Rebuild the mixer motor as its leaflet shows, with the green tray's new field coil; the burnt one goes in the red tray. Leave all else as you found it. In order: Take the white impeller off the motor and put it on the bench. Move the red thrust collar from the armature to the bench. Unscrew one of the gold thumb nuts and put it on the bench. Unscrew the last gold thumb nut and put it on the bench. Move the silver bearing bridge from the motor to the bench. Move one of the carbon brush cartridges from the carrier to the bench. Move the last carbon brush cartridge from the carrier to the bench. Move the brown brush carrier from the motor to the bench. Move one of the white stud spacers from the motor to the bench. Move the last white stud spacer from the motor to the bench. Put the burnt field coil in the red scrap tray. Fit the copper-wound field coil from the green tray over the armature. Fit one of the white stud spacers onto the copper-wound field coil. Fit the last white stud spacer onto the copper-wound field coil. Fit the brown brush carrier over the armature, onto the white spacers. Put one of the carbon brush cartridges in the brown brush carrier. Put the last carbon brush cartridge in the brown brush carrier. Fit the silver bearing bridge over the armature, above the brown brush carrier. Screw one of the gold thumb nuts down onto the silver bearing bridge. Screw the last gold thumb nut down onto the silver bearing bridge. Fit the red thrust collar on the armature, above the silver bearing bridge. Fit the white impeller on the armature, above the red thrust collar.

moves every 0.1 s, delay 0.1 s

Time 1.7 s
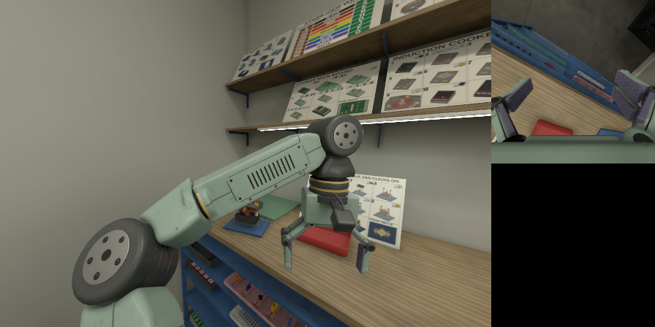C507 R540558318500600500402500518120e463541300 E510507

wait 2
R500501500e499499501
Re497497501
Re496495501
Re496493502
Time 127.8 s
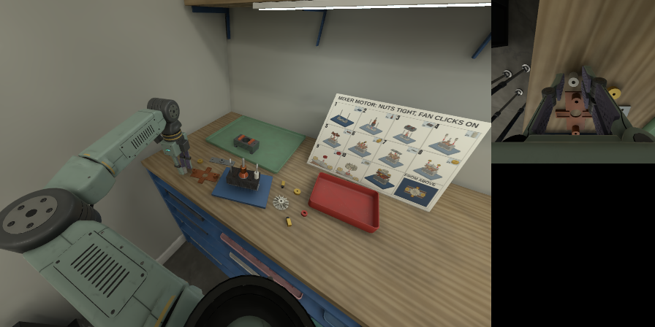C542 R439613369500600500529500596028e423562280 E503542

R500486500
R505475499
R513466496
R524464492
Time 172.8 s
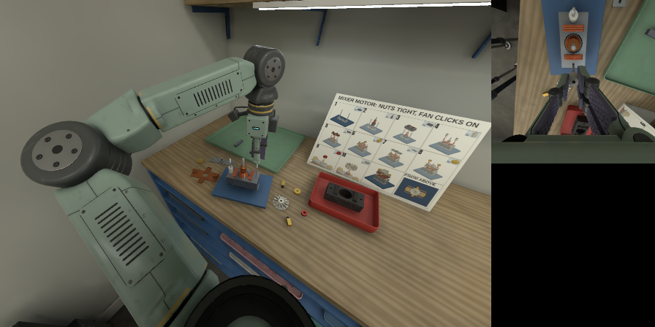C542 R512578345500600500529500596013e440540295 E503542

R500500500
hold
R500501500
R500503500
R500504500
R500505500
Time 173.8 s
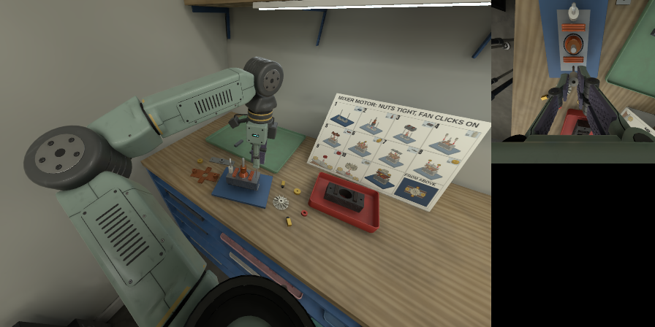C542 R512585345500600500529500596013e439542295 E503542

R500525500
R500520500
R500514500
R500508500
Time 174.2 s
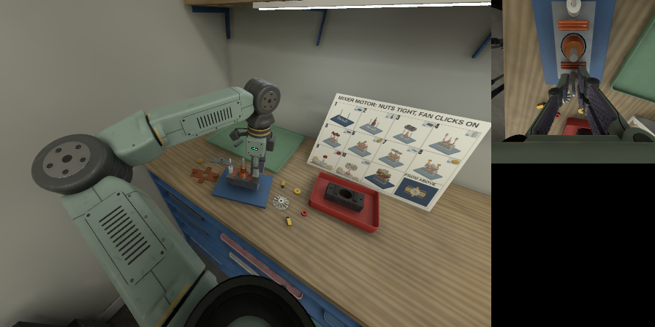C542 R512595345500600500529500596013e437546296 E503542

hold
R500501500
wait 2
R500501500500500500540
R500501500500500500540
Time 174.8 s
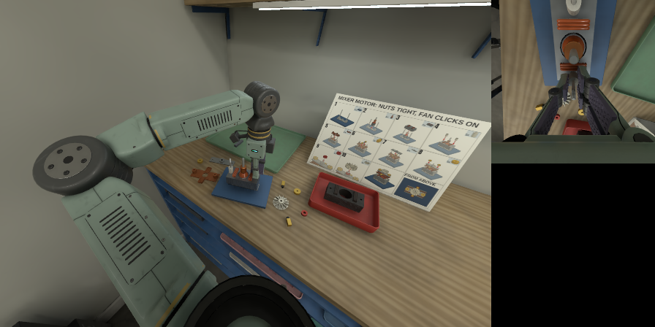C542 R512596345500600500529500596013e437547296 E503542

R500501500500500500540
R500500500500500500540
R500500500500500500540
R500500500500500500540
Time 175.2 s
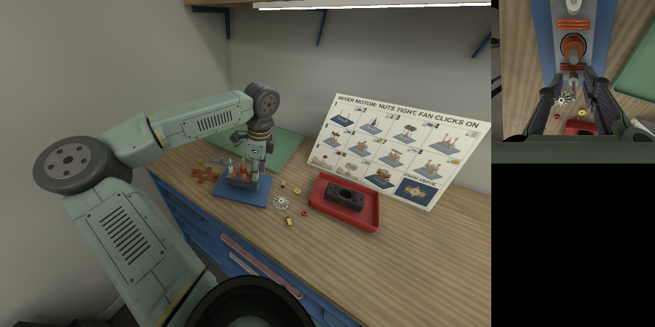C542 R512596345500600500529500596038e437547296 E503542

R500500500500500500540
R500500500500500500540
R500500500500500500540
R500500500500500500534
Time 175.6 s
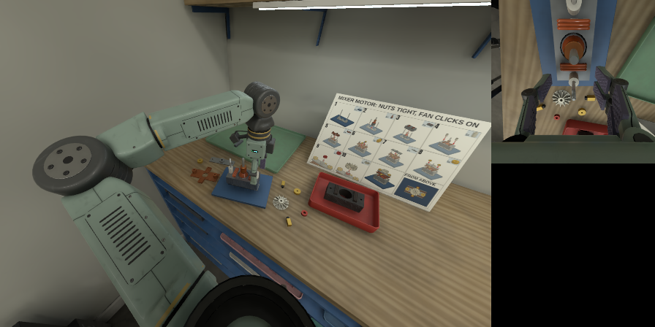C542 R512596345500600500529500596074e437547296 E503542

hold
hold
hold
hold
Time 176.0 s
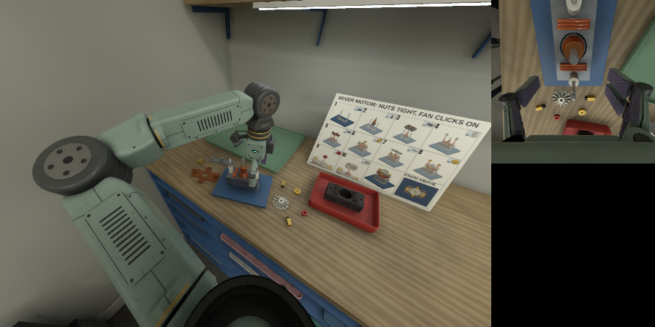C542 R512596345500600500529500596103e437547296 E503542

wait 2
R500495500
R500486500
R500476500e504492500
R500469500e505490500
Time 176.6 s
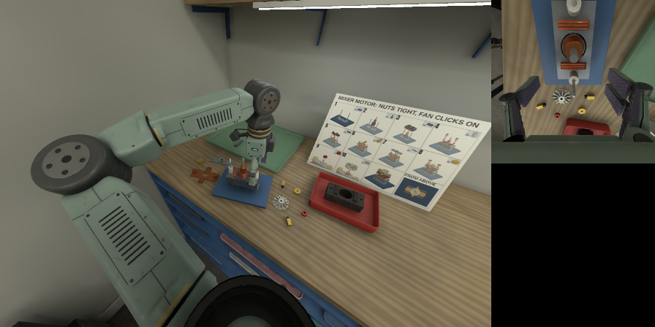C542 R512593345500600500529500596103e437545296 E503542

R494470502
R484477506
R470485511
R456492516
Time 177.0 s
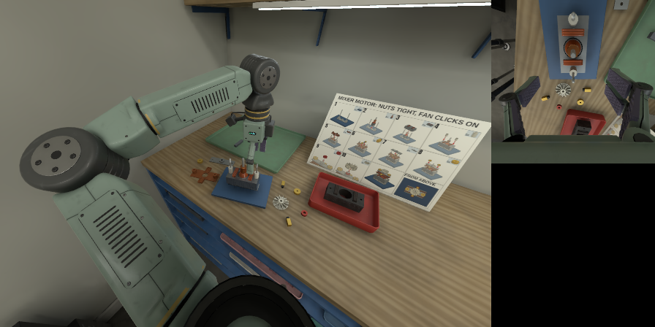C542 R509581346500600500529500596103e438542294 E503542

R448499519
R447507519
R448514519
R450520519500500501500e489510488
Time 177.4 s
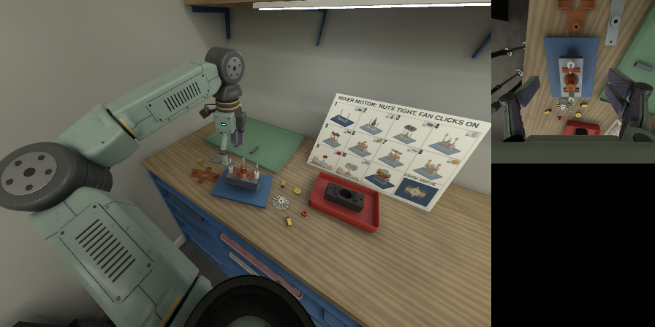C542 R488580354501600500529500596103e432545288 E503542

R454527517e491506488
R458534515e490512490
R466537512e491517495
R477539509
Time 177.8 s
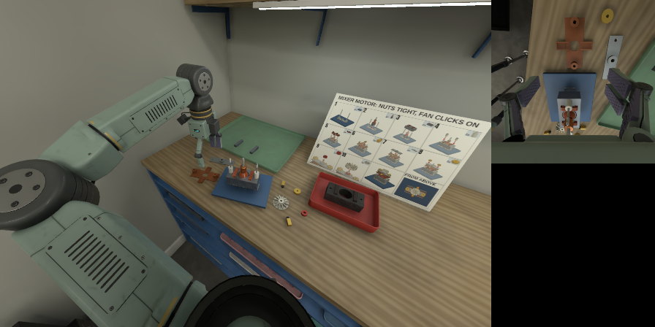C542 R468591361500600499529500596103e427550283 E503542

R487535505
R494528502
R497518501
R499511500
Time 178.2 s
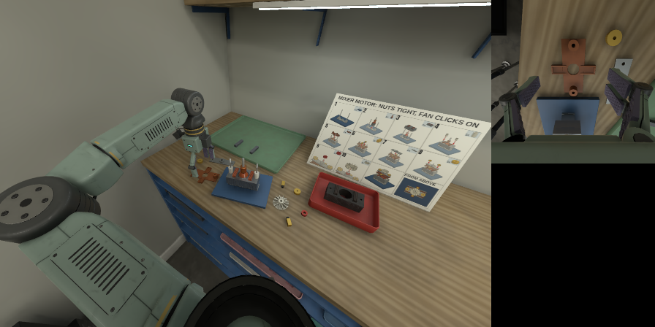C542 R461606364500600500529500596103e425557282 E503542

R500505500
R501502501
hold
hold
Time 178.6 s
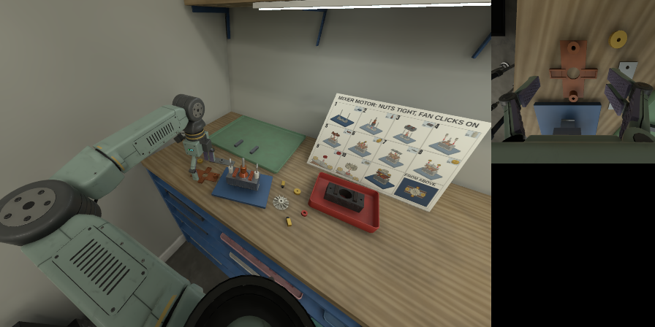C542 R461609364500600500529500596103e424558282 E503542

hold
R500507500
R500514500
R500517500
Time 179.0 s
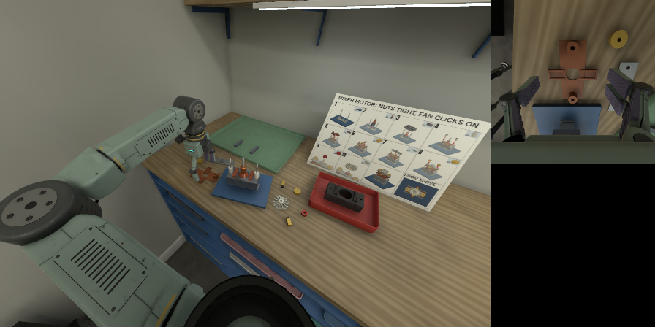C542 R461611364500600500529500596103e424559282 E503542

R500514500
R500510500
R500505500
R500502499
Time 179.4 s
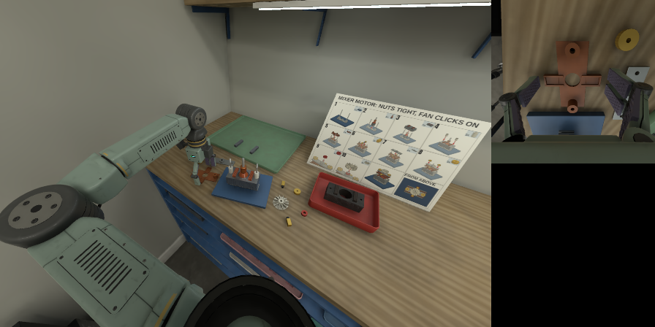C542 R461616364500600500529500596103e423562282 E503542

R500501499
hold
hold
R500500500500500500474
hold
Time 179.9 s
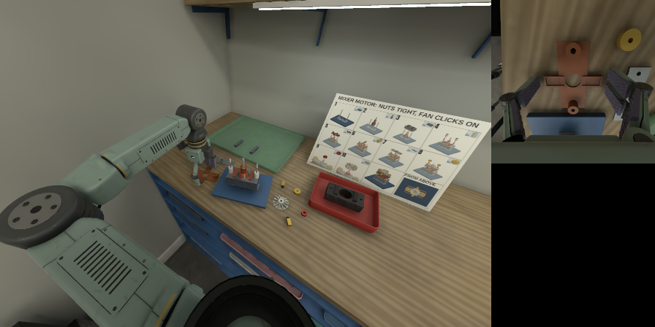C542 R461617364500600500529500596103e423562282 E503542

hold
hold
hold
hold
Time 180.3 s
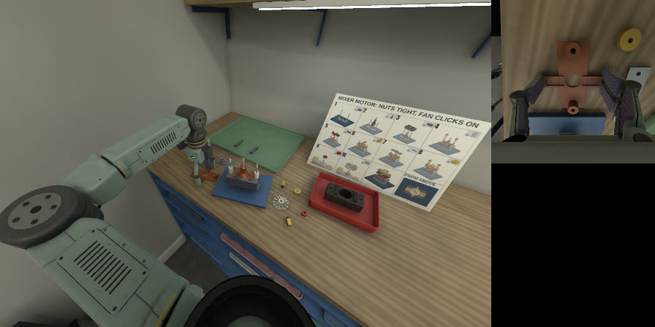C542 R461617364500600500529500596089e423562282 E503542

hold
hold
hold
R500497500
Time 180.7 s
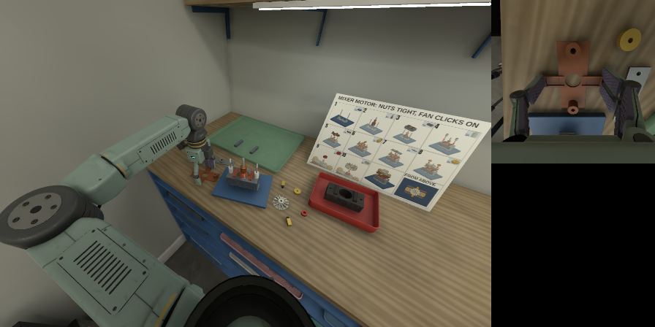C542 R461617364500600500529500596088e423562282 E503542

R500493500
R501480500
R502466500
R506454498
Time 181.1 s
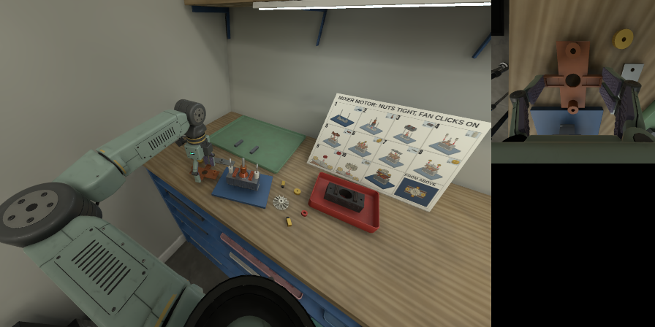C542 R461611364500600500529500596088e424560282 E503542

R510448496
R517449493
R524452491e511477505
R532460488
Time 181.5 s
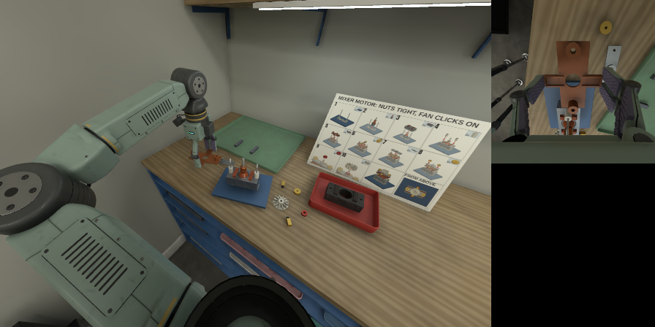C542 R467589361500600501529499596088e427549282 E503542

R540469485
R545480483
R548490482
R543498484
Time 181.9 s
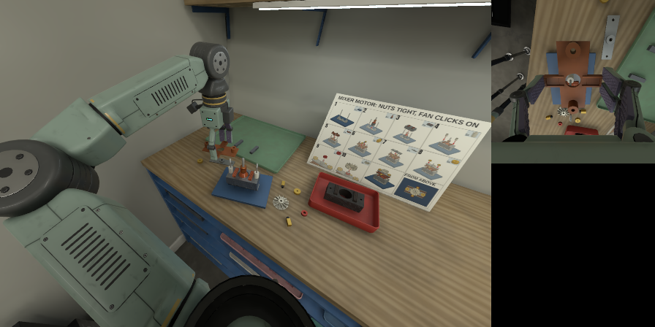C542 R484577355499600500529500596088e432541284 E503542

R536503486
R526505490
R519506493
R510504497
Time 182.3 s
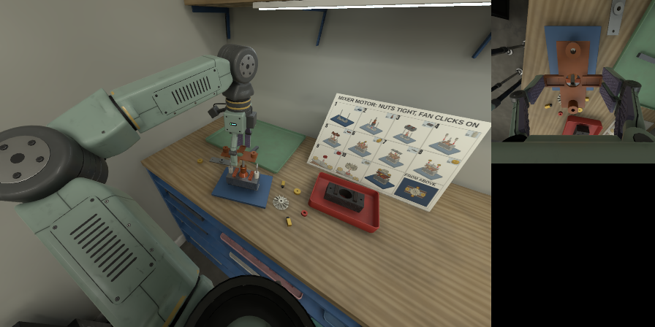C542 R499578349500600500529500596088e436537287 E503542

R505502498
R502501499
hold
hold
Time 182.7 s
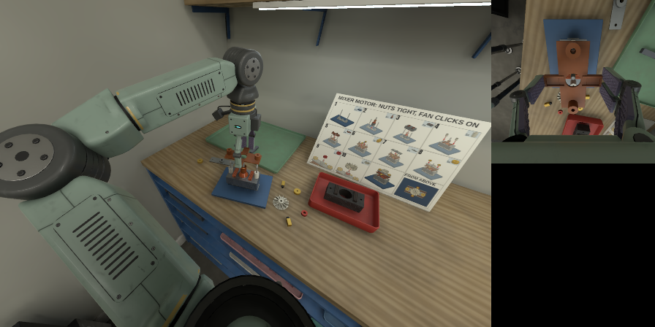C542 R501579349500600500529500596088e436537288 E503542

R500507501e498507503
R500514501
R500514500
R500510499
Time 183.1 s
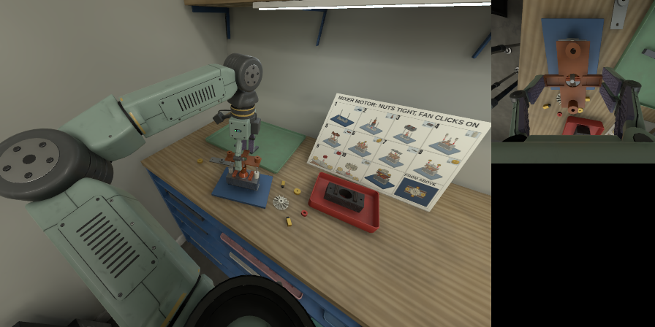C542 R501583349500600500529500596088e436539289 E503542

R500512500
R499518501
R500519500
R500517500
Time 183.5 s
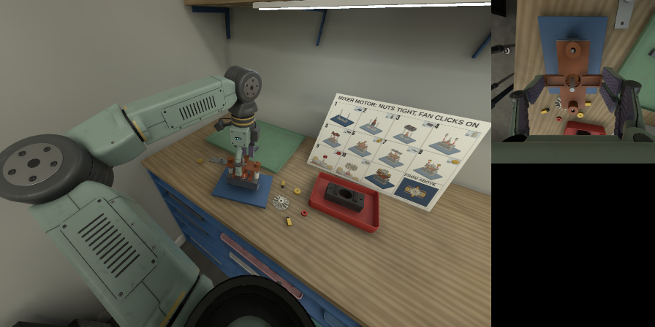C542 R501589349500600500529500596089e434542289 E503542

R500512500
R500507500
hold
hold
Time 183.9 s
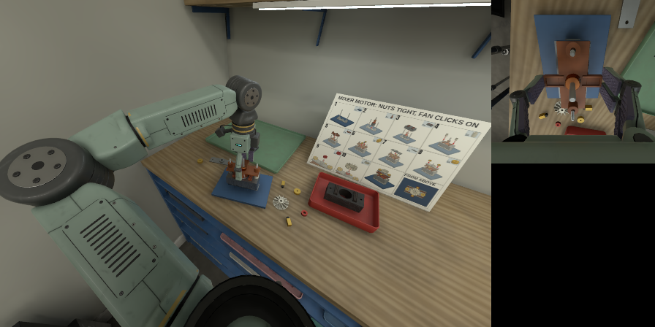C542 R501593349499600500529500596088e434544290 E503542

R500502500499500499514
R500502500499500499509
hold
hold
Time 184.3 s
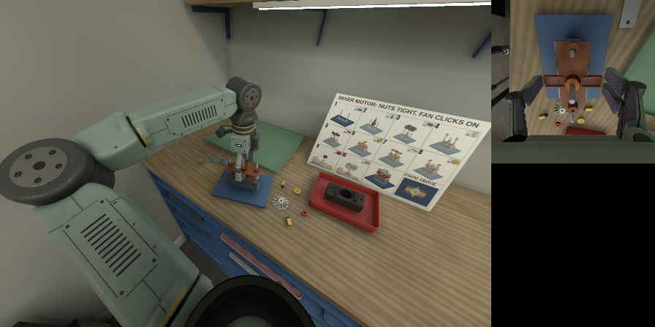C542 R501594349500600500529500596098e434544290 E503542

hold
hold
R500498500
R500492500
R500484500
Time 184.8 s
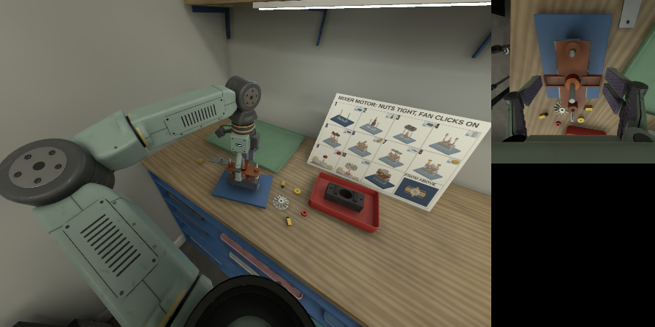C542 R501593349500600500529500596098e434544290 E503542

R500478500
R500476500
R500479500
R500485500
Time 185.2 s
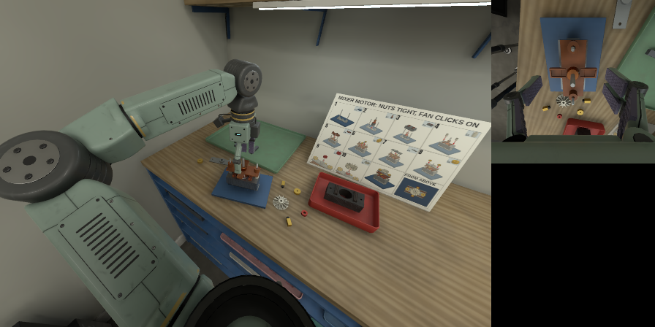C542 R501584349500600500529500596098e435540289 E503542

R500490500
R500495500
R500498500
hold
